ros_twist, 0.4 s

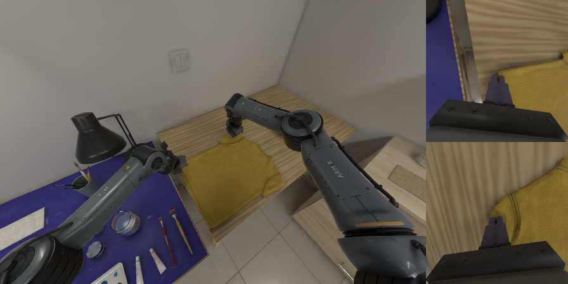R 676 -445 33, 19 -19 -96, -98 -7 -18, 4. L 633 -90 45, 39 -32 -86, -28 -93 21, 3. Base. Head -30 50. Camera 226 -39 669, 56 -32 -77, -50 -87 0

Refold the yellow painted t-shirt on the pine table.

right_twist: {linear: {x: -0.020, y: 0.000, z: 0.029}, angular: {x: -0.01, y: -0.08, z: 0.02}}
right_gripper: {position: 0.004}
left_twist: {linear: {x: -0.014, y: -0.001, z: 0.019}, angular: {x: 0.13, y: -0.12, z: -0.37}}
left_gripper: {position: 0.003}
cmd_vel: {linear: {x: 0.000, y: 0.000}, angular: {z: 0.000}}
head: {pan: 0.00, tilt: 0.00}
